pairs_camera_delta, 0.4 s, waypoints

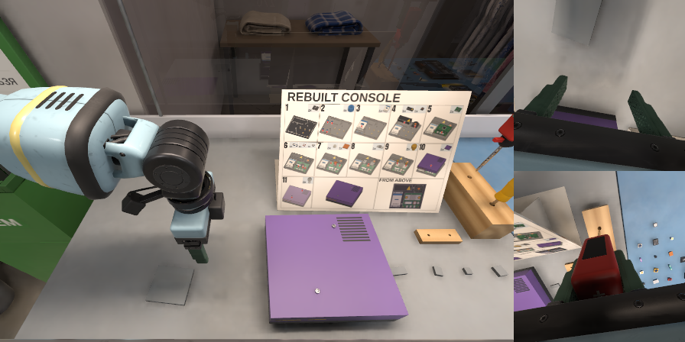R 551 -113 457, 0 67 74, 100 0 0, 42. L -99 121 448, 0 67 74, -1 -74 67, 85. Base. Head 0 47. Camera 523, 0 -68 -74

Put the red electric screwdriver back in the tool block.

R: position x=+0 y=+17 z=+18 grip=-12 | L: position x=+0 y=+0 z=+0 rotation rx=+0.0 ry=-0.2 rz=+0.1 grip=-1 | base forward=+0 left=+0 turn_left=+0.0
